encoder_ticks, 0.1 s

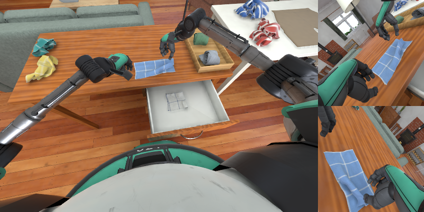R joints 64 42 -60 88 63 -60 4, 597 -150 864, -2 -2 -100, 82 57 -3, 28, tips 15 25 124, 21 68 126, 4 69 125, -13 69 122, -27 71 110. L joints 41 43 -52 118 23 -58 39, 513 64 864, 23 -11 -97, -88 41 -25, 23, tips 15 -28 124, 21 -65 125, 4 -66 125, -13 -66 122, -28 -67 109. Torso joints 244. Base. Head -10 58. Camera 119 -12 1273, 41 -9 -91, -17 -98 2
2776,2528,1366,3048,2766,1367,2093,28,15,25,124,21,68,126,4,69,125,-13,69,122,-27,71,110,2511,2537,1458,3390,2315,1391,2487,23,15,-28,124,21,-65,125,4,-66,125,-13,-66,122,-28,-67,109,244,0,0,2048,1934,2708

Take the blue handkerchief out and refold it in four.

2776,2527,1366,3046,2768,1367,2089,29,15,24,124,21,69,126,4,69,126,-13,70,122,-28,72,110,2510,2538,1459,3391,2315,1391,2487,23,15,-28,124,21,-66,125,4,-66,125,-13,-65,121,-28,-68,109,244,0,0,2048,1933,2708
